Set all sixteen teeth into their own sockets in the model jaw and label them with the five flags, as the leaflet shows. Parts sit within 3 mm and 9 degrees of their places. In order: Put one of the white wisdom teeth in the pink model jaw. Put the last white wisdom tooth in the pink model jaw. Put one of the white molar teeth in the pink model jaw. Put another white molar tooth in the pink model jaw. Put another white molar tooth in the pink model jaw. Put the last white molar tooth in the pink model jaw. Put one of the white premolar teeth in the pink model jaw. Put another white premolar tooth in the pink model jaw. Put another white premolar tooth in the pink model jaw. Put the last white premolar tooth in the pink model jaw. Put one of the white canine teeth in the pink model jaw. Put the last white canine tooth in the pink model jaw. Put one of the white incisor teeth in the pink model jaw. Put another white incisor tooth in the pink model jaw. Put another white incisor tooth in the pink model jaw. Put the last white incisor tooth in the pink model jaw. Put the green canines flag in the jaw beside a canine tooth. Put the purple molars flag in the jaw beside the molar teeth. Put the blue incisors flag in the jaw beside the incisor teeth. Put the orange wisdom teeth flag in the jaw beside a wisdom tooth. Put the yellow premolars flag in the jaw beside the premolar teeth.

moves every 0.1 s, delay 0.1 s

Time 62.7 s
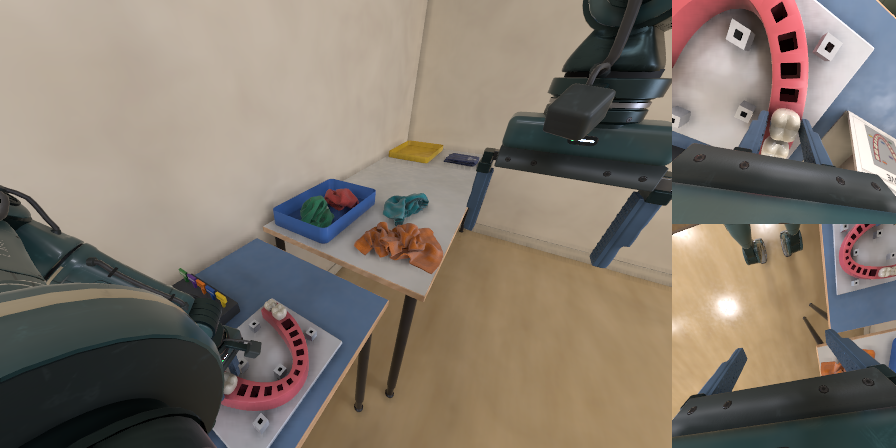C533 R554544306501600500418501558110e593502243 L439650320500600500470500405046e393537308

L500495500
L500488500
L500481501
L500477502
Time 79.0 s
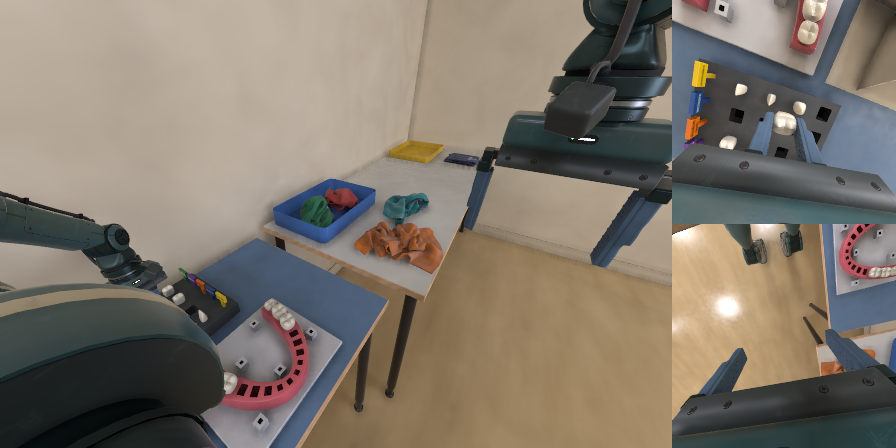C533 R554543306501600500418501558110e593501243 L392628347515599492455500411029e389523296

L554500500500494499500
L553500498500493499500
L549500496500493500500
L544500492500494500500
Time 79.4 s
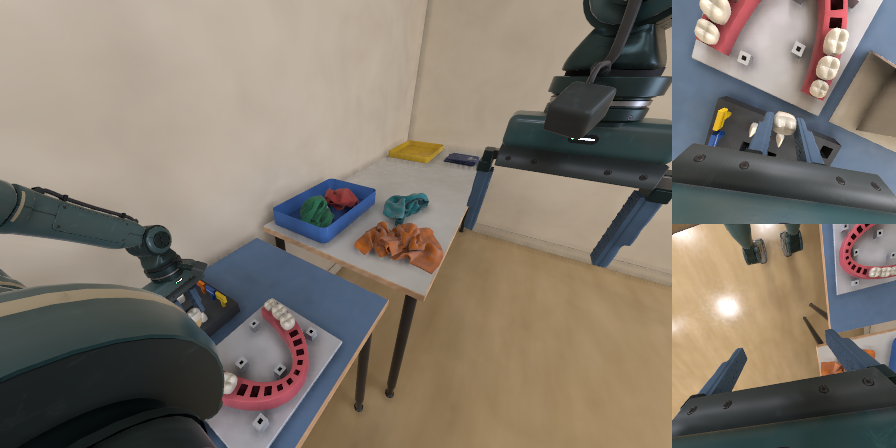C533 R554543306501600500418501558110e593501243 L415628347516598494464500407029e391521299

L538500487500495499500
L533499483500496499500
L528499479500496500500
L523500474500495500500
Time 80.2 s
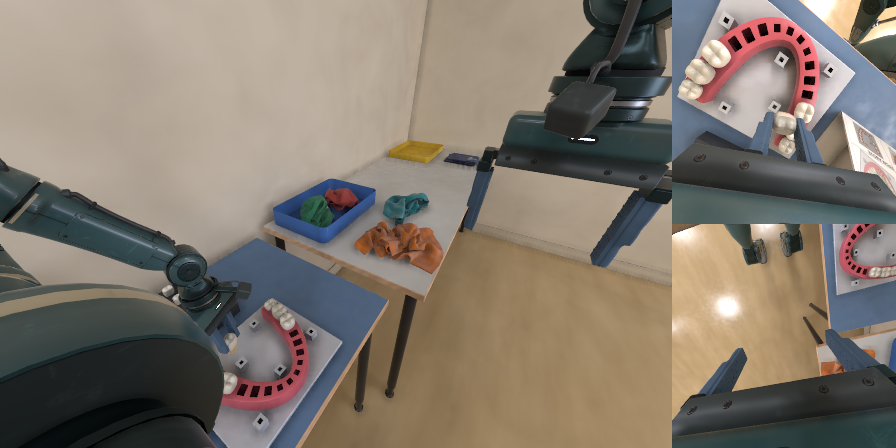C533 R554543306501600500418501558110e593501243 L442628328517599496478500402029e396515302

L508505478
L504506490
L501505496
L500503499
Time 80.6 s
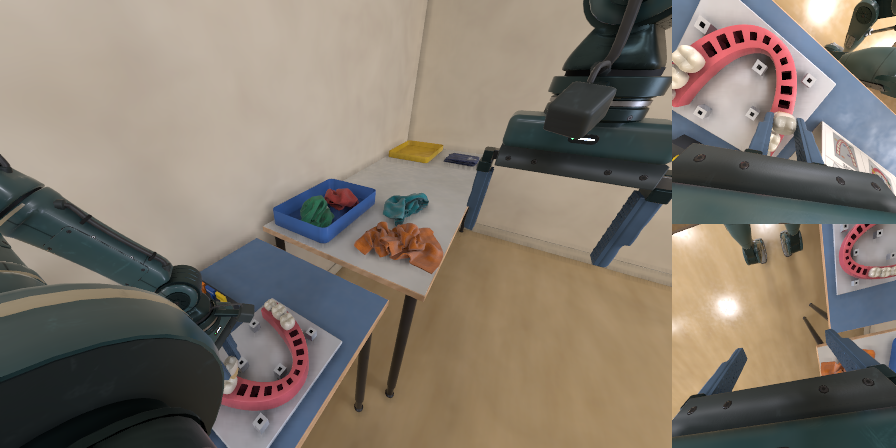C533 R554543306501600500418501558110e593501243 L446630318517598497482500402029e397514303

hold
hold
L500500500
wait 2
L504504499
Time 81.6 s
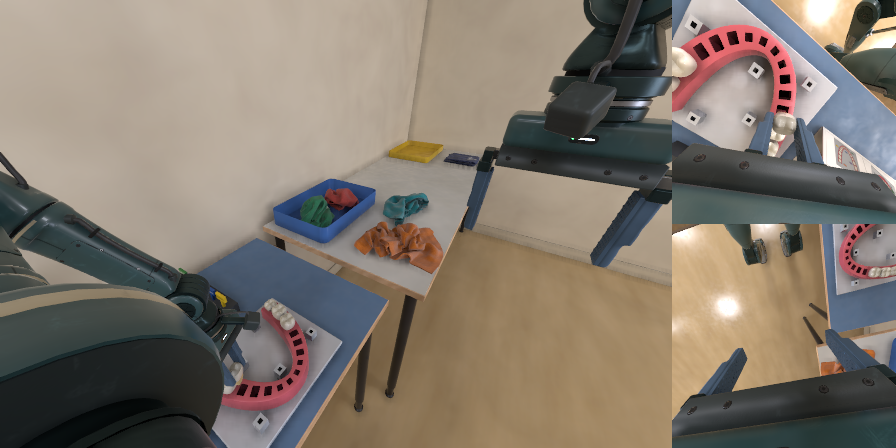C533 R554543306501600500418501558110e593501243 L448635317517598497482500402029e396521306

L500519500
L500518500
L500517500
L500515500
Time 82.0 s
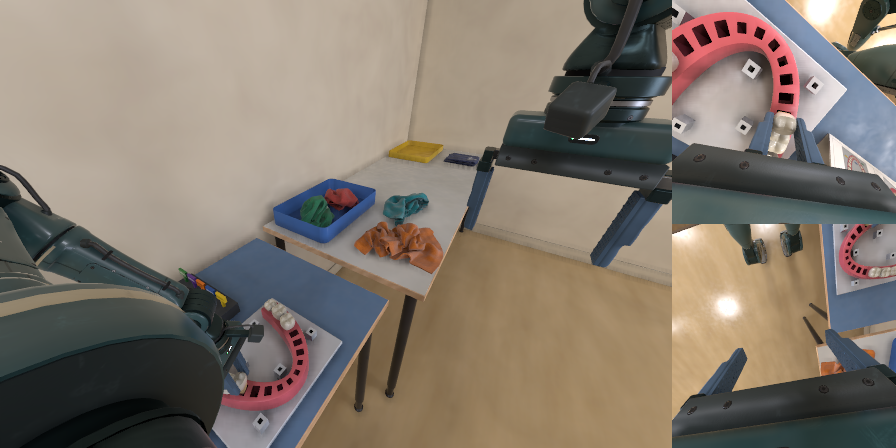C533 R554543306501600500418501558110e593501243 L448644317517598497482500402029e394530308

L500513500
L500508500
hold
hold
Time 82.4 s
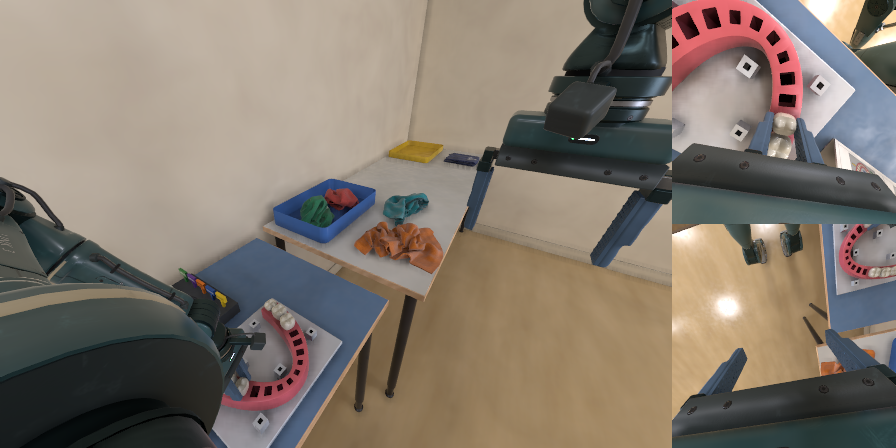C533 R554543306501600500418501558110e593501243 L448649317517598497482500402029e394536309

hold
L500502500500500500510
hold
hold
hold
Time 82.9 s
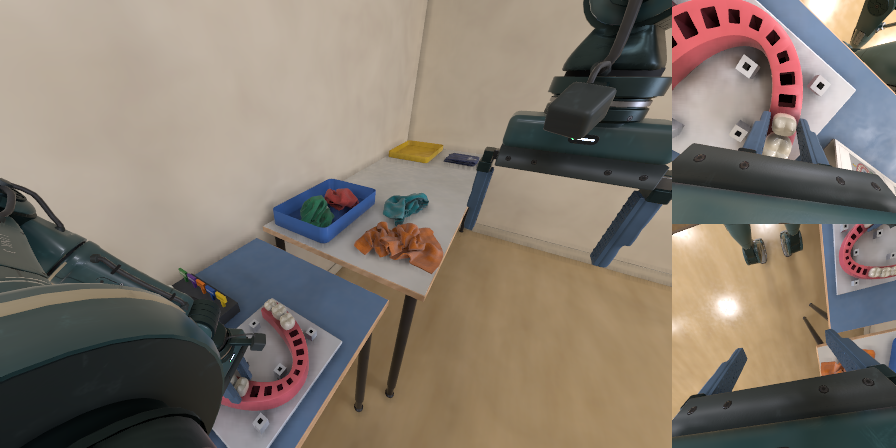C533 R554543306501600500418501558110e593501243 L448650317517598497482500402039e394536309

L500495500
L500486500
L500479501
L498477502
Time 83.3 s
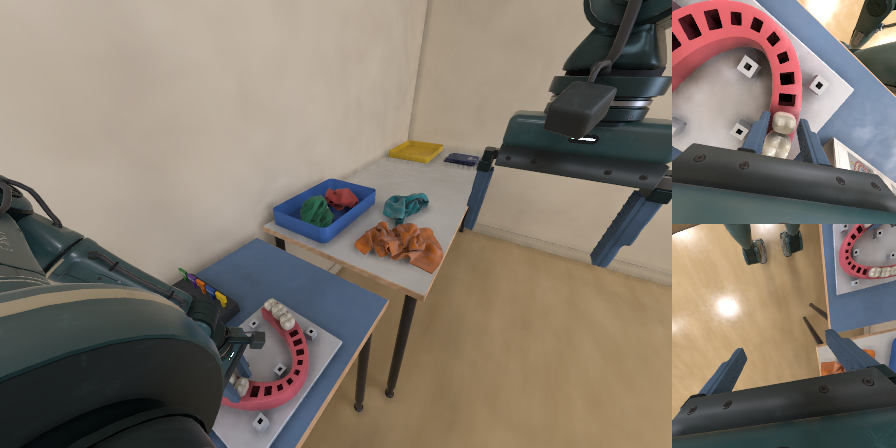C533 R554543306501600500418501558110e593501243 L448647317517598497482500402039e394533308

L491480508500502501500
L480486518500503501500
L471492526500505502500
L464497533500506502500
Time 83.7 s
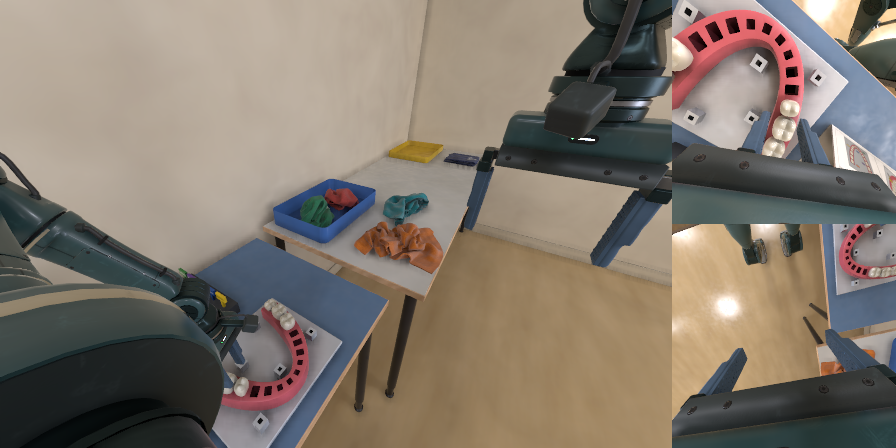C533 R554543306501600500418501558110e593501243 L443638321516599497480500402039e396522307

L461500536501507502500
L459500537501507503500
L459500536501507503500
L459500537501507503500
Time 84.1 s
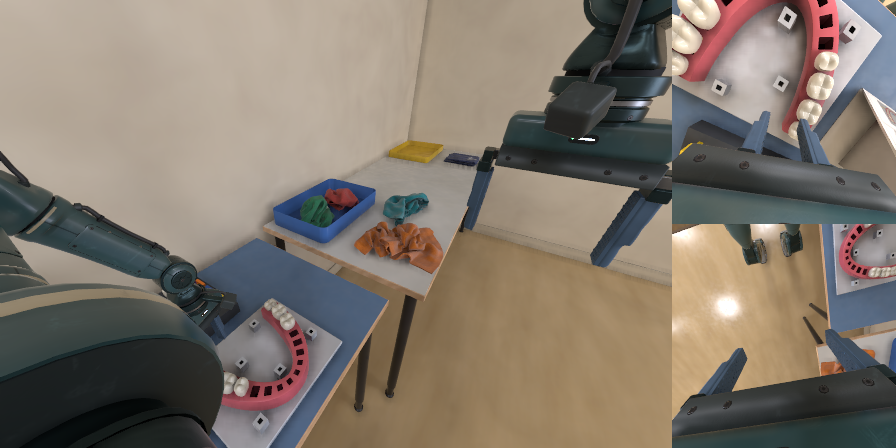C533 R554543306501600500418501558110e593501243 L427637336512599496471500404039e395520305

L459501537501507503500
L459501537501507503500
L460501536501507503500
L460500537502507503500
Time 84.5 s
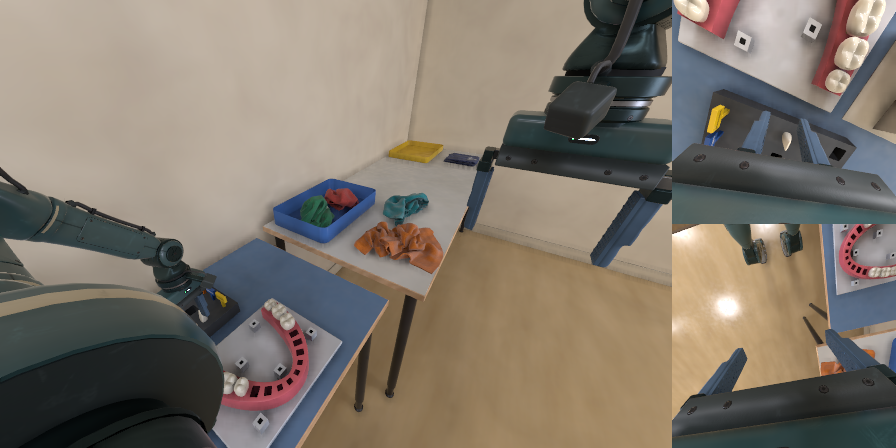C533 R554543306501600500418501558110e593501243 L408638353507600497461500408039e393528305

L459500537502507503500
L459500538502507503500
L461501536502507503500
L465500533502506503500
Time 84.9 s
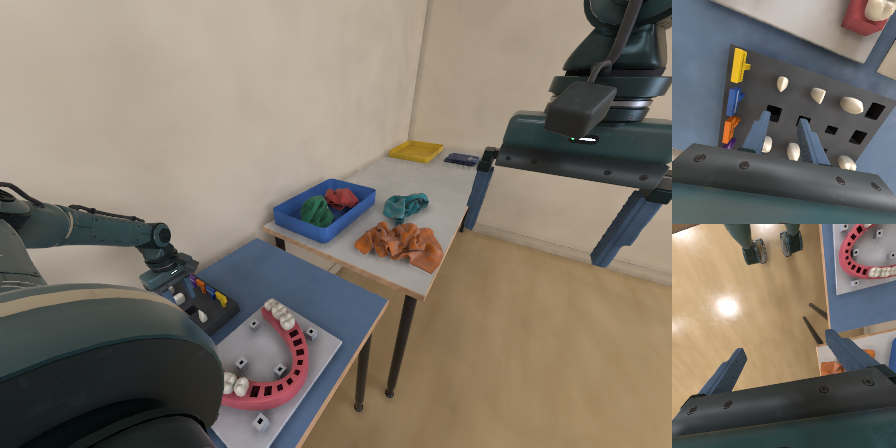C533 R554543306501600500418501558110e593501243 L390637369503600498452500412039e393540308

L473500526502504503500
L483500516
L491500508
L495500504
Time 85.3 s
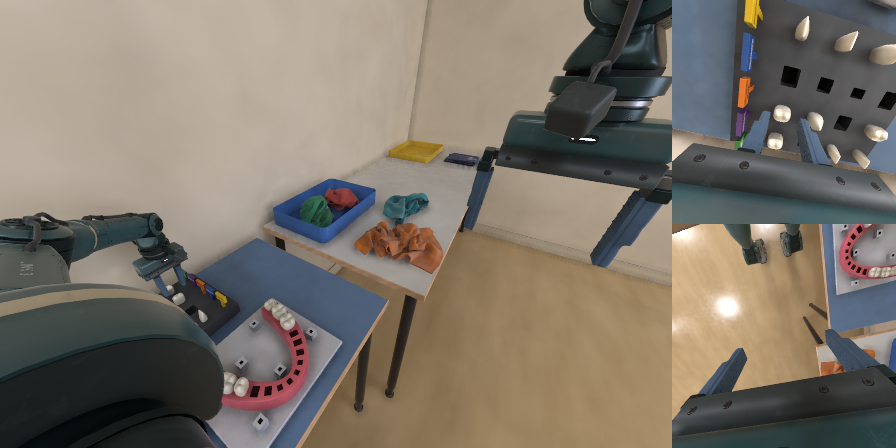C533 R554543306501600500418501558110e593501243 L379638379501600500447500415039e396554313

L498501502
hold
L500500501
hold
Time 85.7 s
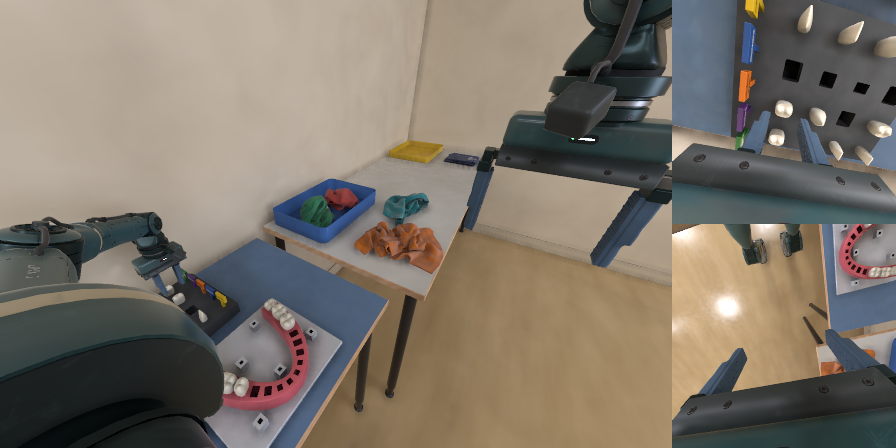C533 R554543306501600500418501558110e593501243 L377638381500600500447500415039e397556313

hold
hold
L499510500500500500506
L499520501
L500526501
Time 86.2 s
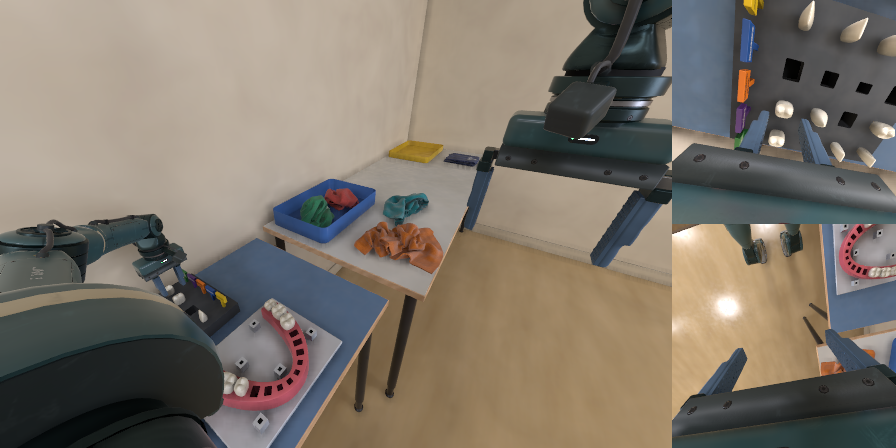C533 R554543306501600500418501558110e593501243 L377641381500600500447500415045e398557314

L500525500
L500520500
L500514501
L500508500
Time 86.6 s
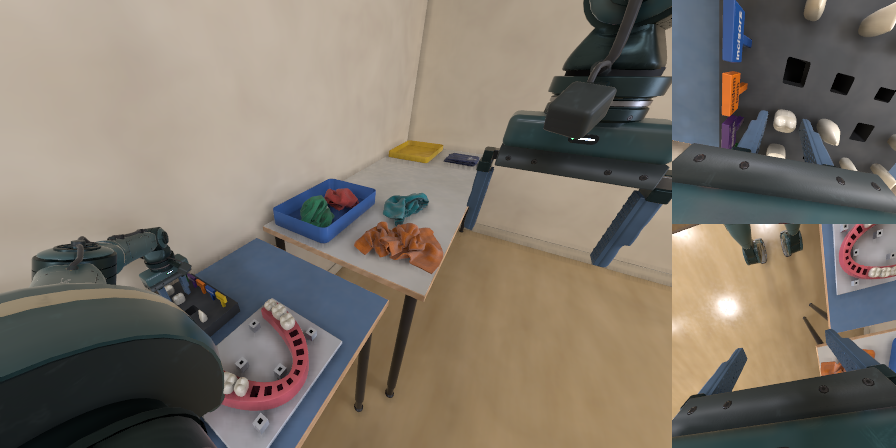C533 R554543306501600500418501558110e593501243 L377650381500600500447500415045e403566316

L500503500
hold
hold
L500500500500500500480
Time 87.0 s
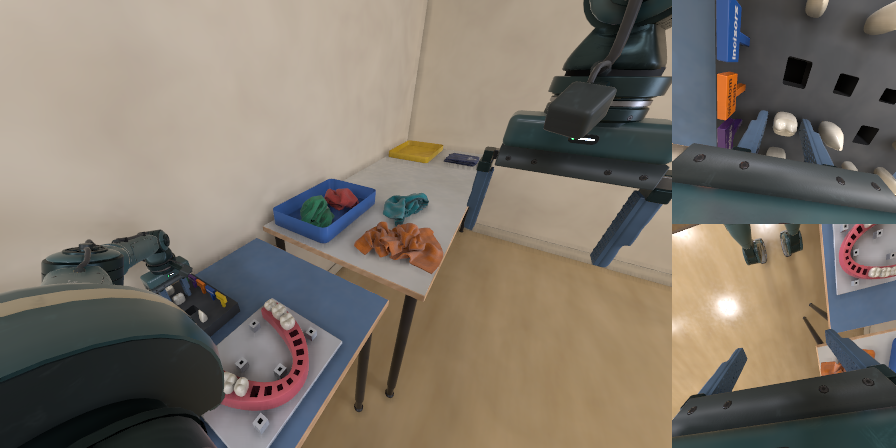C533 R554543306501600500418501558110e593501243 L377652381500600500447500415045e404568317

hold
hold
hold
hold
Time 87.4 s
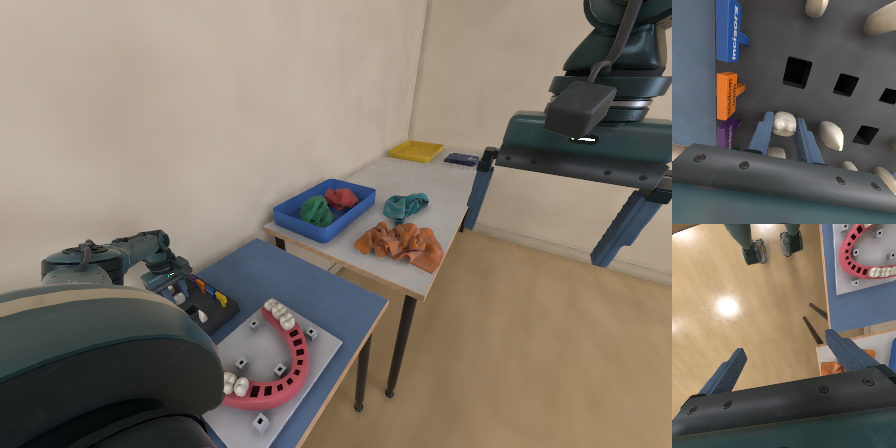C533 R554543306501600500418501558110e593501243 L377652381500600500447500415029e404568317

hold
L500499500
L500492500
L500483500
L500474500
L501468499
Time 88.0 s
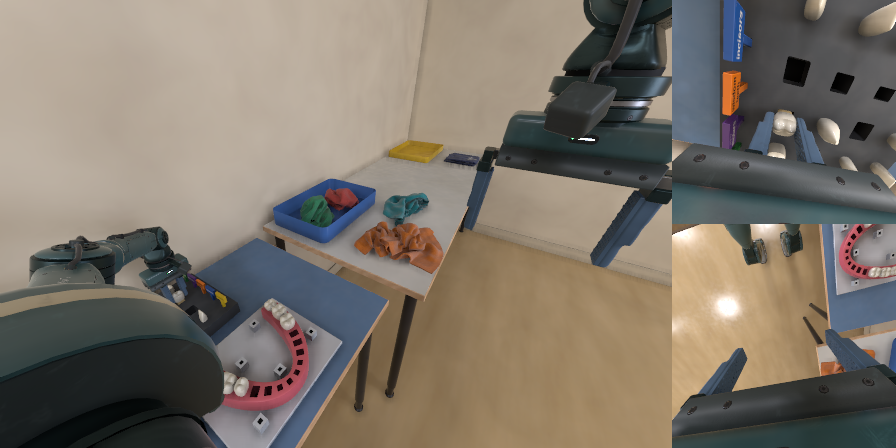C533 R554543306501600500418501558110e593501243 L377648381500600500447500415029e402564316

L505466498500502500500
L512467496500504500500
L520474494499505500500
L527483491499505499500
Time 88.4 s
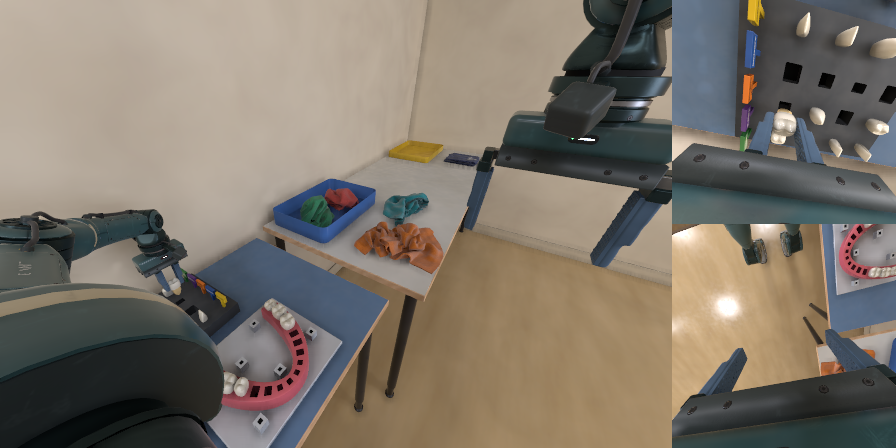C533 R554543306501600500418501558110e593501243 L380634380499600501444500417029e395551312

L536491488500505499500
L542495486500505500500
L546498485500506500500
L549500485500507499500
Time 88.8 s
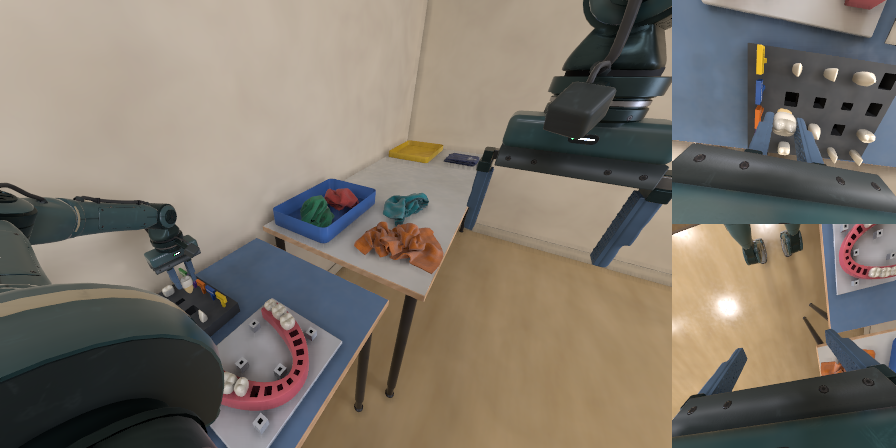C533 R554543306501600500418501558110e593501243 L395629375499600500438500422029e393539309

L550500484499507499500
L551500484499507500500
L550500485500506500500
L550500485500506499500
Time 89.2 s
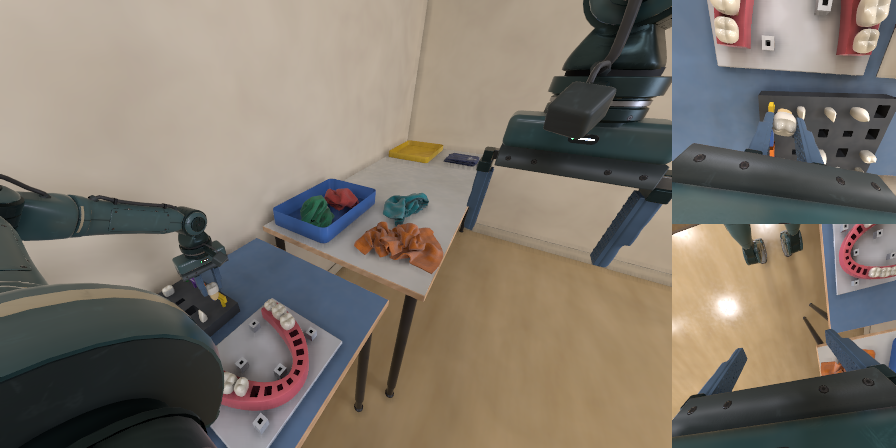C533 R554543306501600500418501558110e593501243 L417628369499600500430499429029e393536308

L550500484500507499500
L550500485500507500500
L551500485500507500500
L550500485500507500500
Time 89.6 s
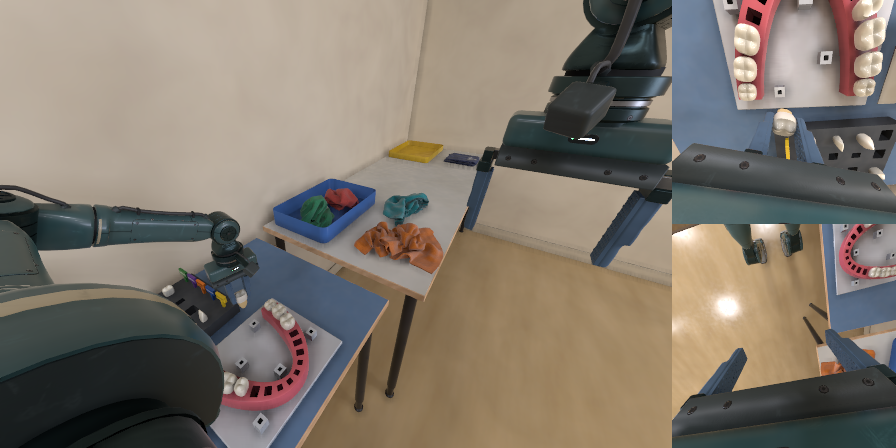C533 R554543306501600500418501558110e593501243 L439629362500600500423500436029e394543310

L550500485500507500500
L549500485500506499500e518537513
L542502487500505499500e519531512
L534504489500505500500e518526510
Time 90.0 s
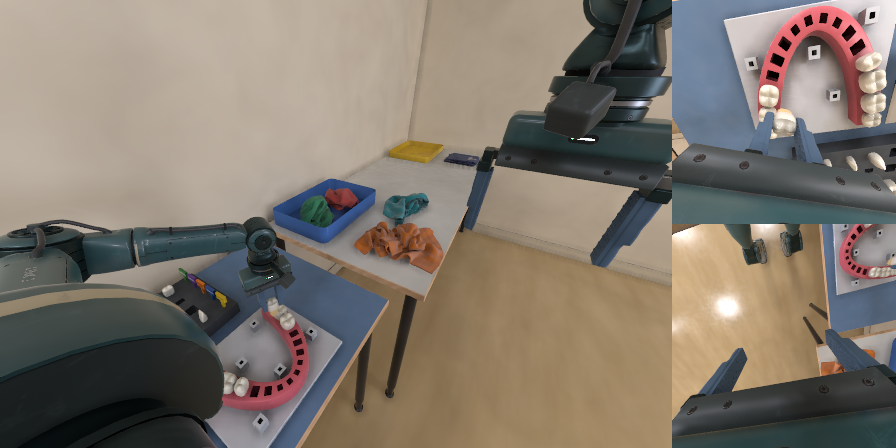C533 R554543306501600500418501558110e593501243 L461629355500600500417500444029e399559315

L520506493e512517506
L508506497e506509502
L503505499e502503501
L501503500
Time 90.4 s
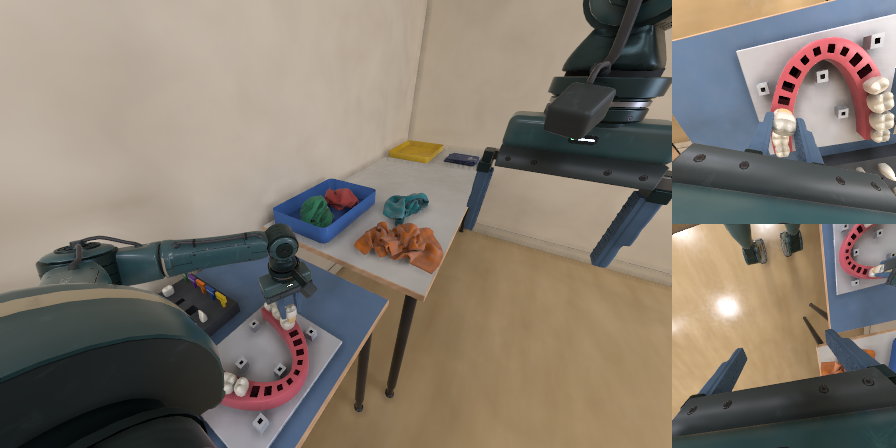C533 R554543306501600500418501558110e593501243 L471631352500600500415500447029e404567318

hold
hold
hold
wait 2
L500508499
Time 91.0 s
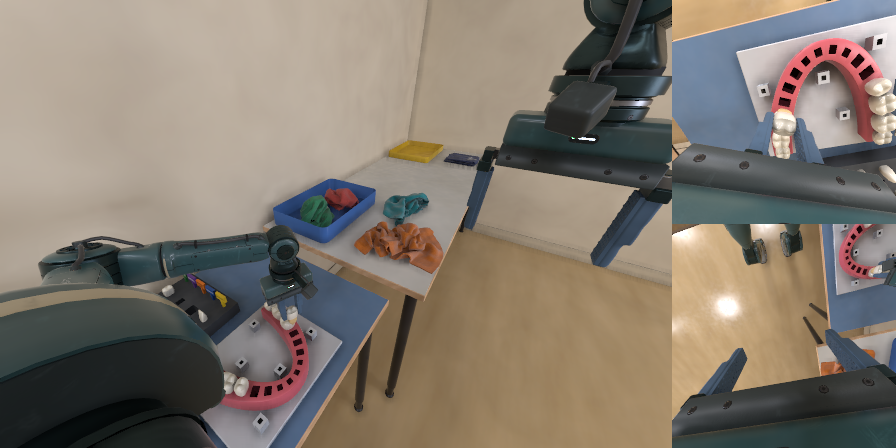C533 R554543306501600500418501558110e593501243 L471631352500600500415500447029e405567318

L499515499
L499521499
L500522499
L500520500
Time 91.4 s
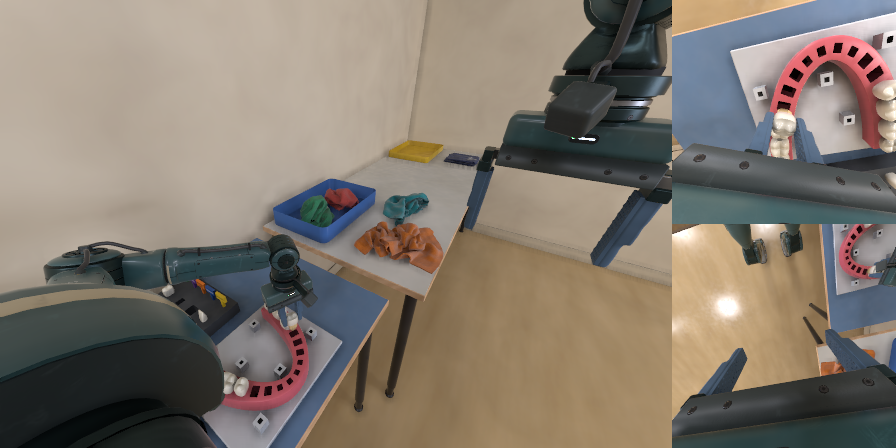C533 R554543306501600500418501558110e593501243 L471638352500600500415500447029e405569317

L500517500
L500515500
L500514500
L500513500
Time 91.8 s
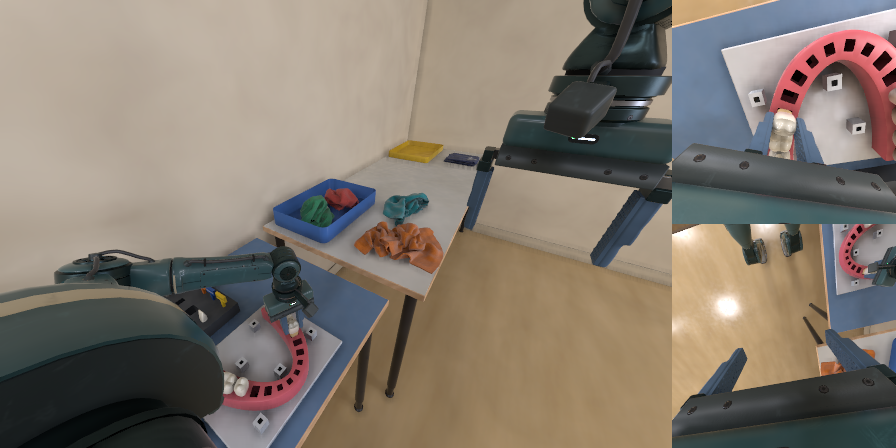C533 R554543306501600500418501558110e593501243 L471646352500600500415500447029e407572317

L500511499
L500506499
L500502500
hold
hold
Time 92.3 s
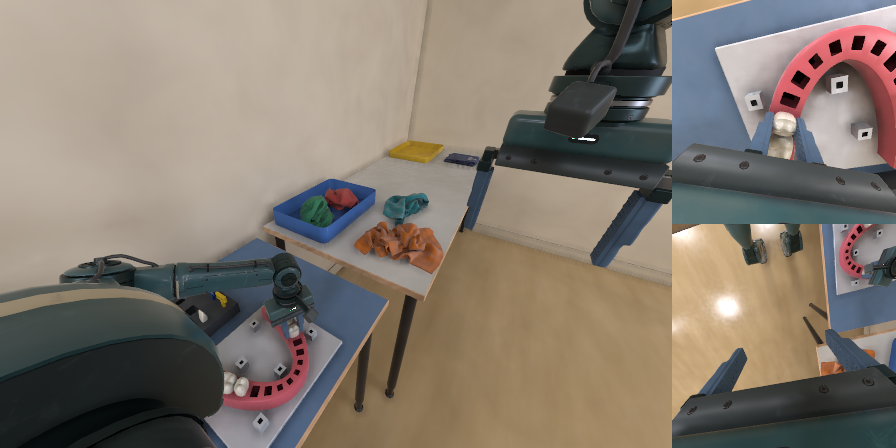C533 R554543306501600500418501558110e593501243 L471649352500600500415500447029e407574317

L500502500500500500510
hold
hold
hold
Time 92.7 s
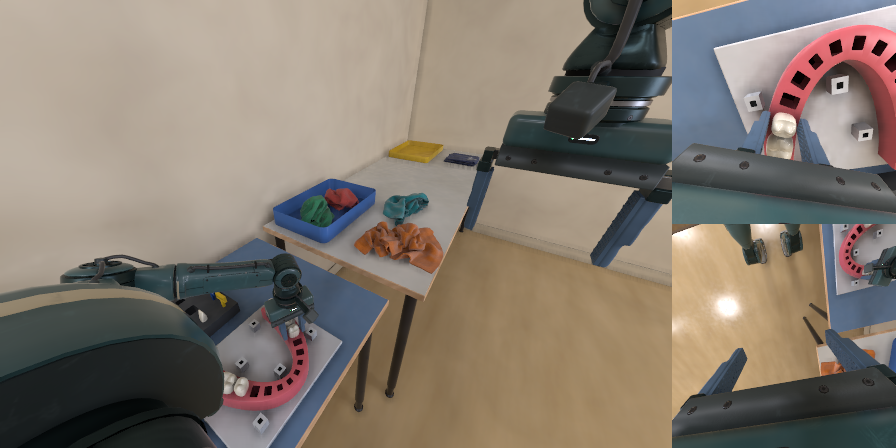C533 R554543306501600500418501558110e593501243 L471650352500600500415500447039e407575317

L500495500
L500487500
L500480501
L499477500499501500500
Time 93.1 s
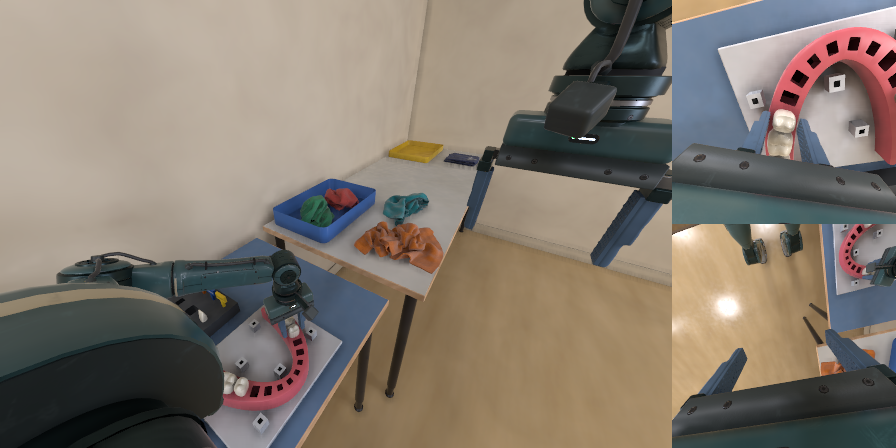C533 R554543306501600500418501558110e593501243 L471646352500600500415500447039e407573317

L494480502498505499500
L489486504498510499500
L483491505497514499500
L479495506497516498500
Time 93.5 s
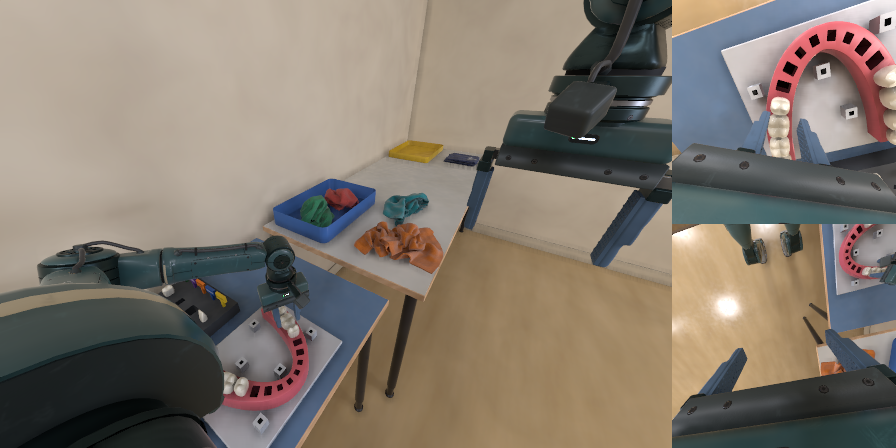C533 R554543306501600500418501558110e593501243 L467638353501600498410500457039e404568317

L477497507496517498500
L477499507496518499500
L477500507496518499500
L477500507496518499500
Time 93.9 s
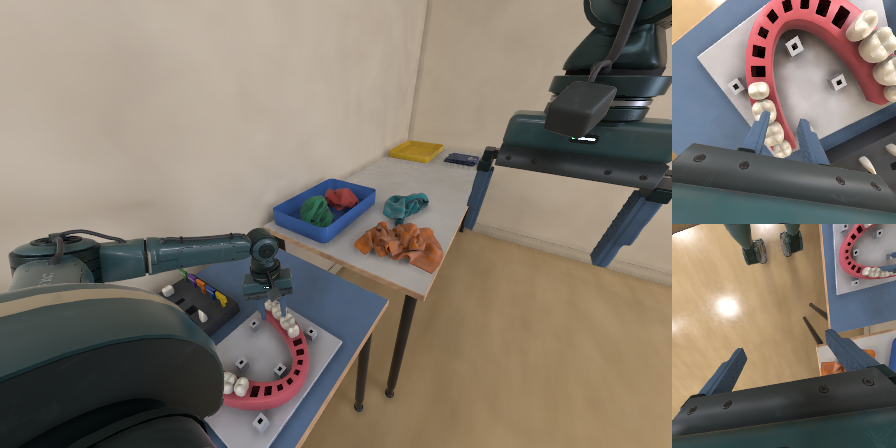C533 R554543306501600500418501558110e593501243 L457637356502600492402500482039e400562315

L476499508496518500500
L476500507496518500500
L476500507496518500500
L475500507496518501500
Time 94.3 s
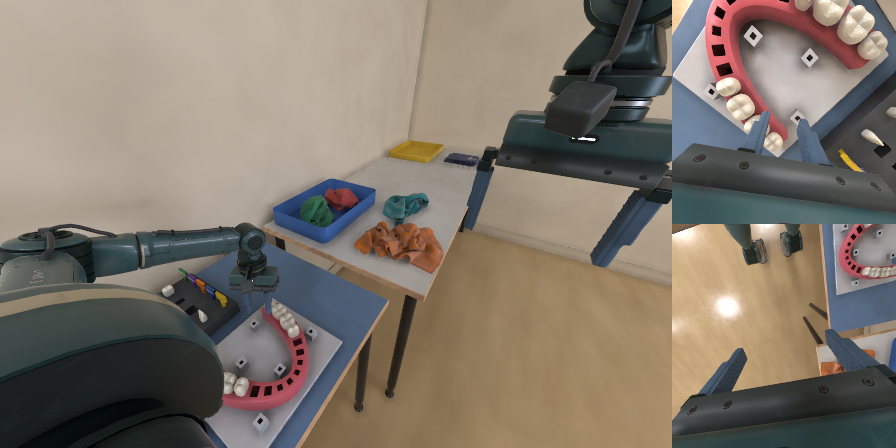C533 R554543306501600500418501558110e593501243 L447637359499599486400500509039e399559315

L475500507496518501500
L476500507497517501500
L476500508497517502500
L476500508496518502500
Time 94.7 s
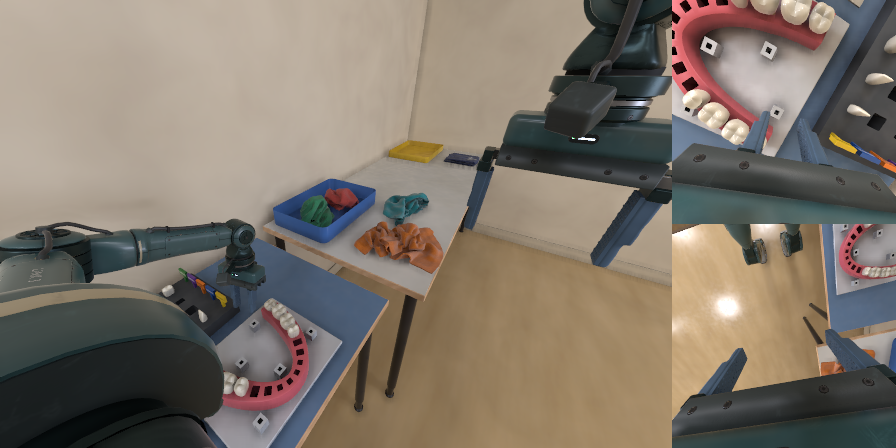C533 R554543306501600500418501558110e593501243 L436637362493598481406500535039e399558314

L476500508496518502500
L475500508497518502500
L475500508497518502500
L475499508497518503500
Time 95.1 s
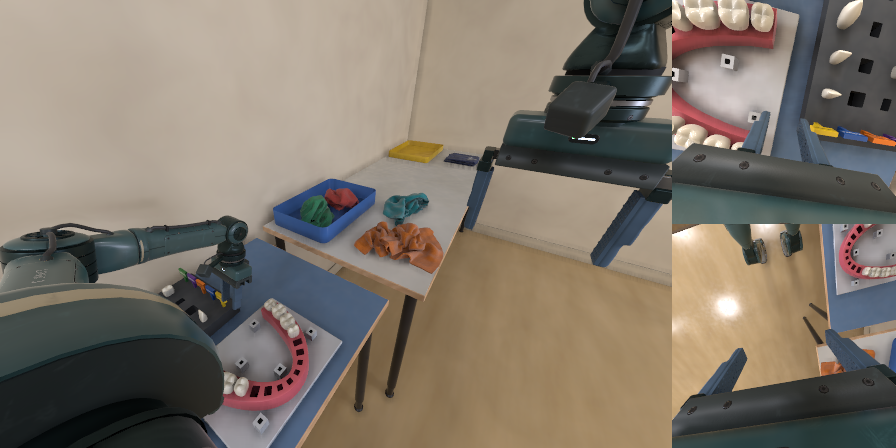C533 R554543306501600500418501558110e593501243 L425637366485596479420500560039e399559315

L475500508498518503500
L475500509498518503500
L474499509498518504500
L475499509498518504500
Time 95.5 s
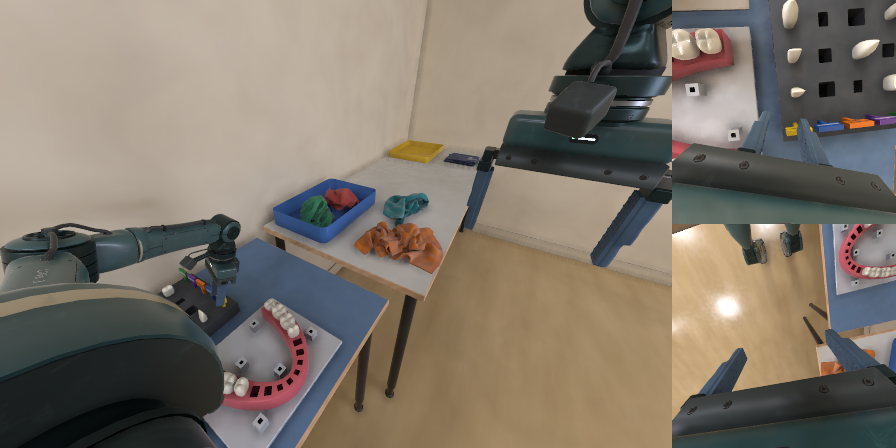C533 R554543306501600500418501558110e593501243 L414637369475595480439500579039e400559315

L475500509498517503500
L475500509498517503500
L475500509499518504500
L475500510499518504500
